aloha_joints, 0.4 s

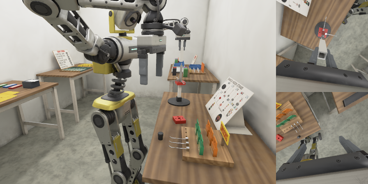R joints -11 123 24 115 123 -85 34, 348 -319 1165, 0 0 -100, 0 -100 0, 110. L joints 41 119 -38 78 109 -101 -90, 212 641 1191, 0 1 -100, -88 -47 -1, 24. Torso joints 472. Base. Camera 541 -782 1277, -44 84 -31, 89 46 -1
[0.723, 2.076, -0.655, 1.362, 1.909, -1.764, -1.577, 0.22, -0.197, 2.144, 0.423, 2.015, 2.153, -1.486, 0.601, 1.00, 0.472, 0.000, 0.000, 0.000]

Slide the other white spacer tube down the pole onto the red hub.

[0.724, 2.074, -0.641, 1.429, 1.925, -1.761, -1.498, 0.00, -0.197, 2.143, 0.423, 2.016, 2.153, -1.486, 0.601, 1.00, 0.472, 0.000, 0.000, 0.000]
